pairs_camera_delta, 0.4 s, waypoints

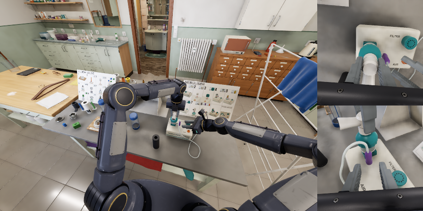R 177 125 706, -65 10 76, 59 -57 57, 34. L 107 62 711, 3 73 68, 96 17 -21, 28. Base. Head 14 43. Camera 707, 0 -73 -68

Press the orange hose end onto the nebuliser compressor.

R: position x=+65 y=-15 z=+8 rotation rx=+16.7 ry=+8.2 rz=-28.8 | L: position x=+0 y=+1 z=+0 rotation rx=-0.2 ry=+0.1 rz=-0.1 grip=-28 | base forward=+0 left=+0 turn_left=+0.0
